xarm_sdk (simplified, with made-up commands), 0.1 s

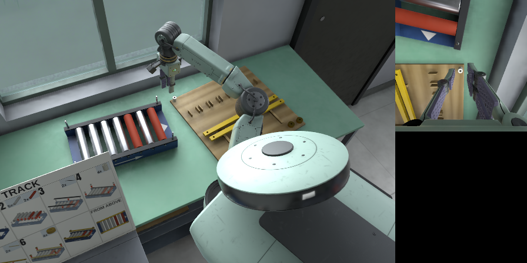R 726 -250 114, 1 1 -100, 98 -22 0, 27. Base. Camera 59 369 1083, 37 -45 -81, -73 -68 5
arm.set_servo_cartesian([726.0, -250.3, 113.9, 179.8, -0.6, 77.3])
arm.set_gripper_position(188)
base.move(0.0, 0.0, 0.0)

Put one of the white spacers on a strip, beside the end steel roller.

arm.set_servo_cartesian([719.2, -272.3, 78.9, 179.9, -0.4, 77.3])
base.move(0.1, 0.0, 0.0)
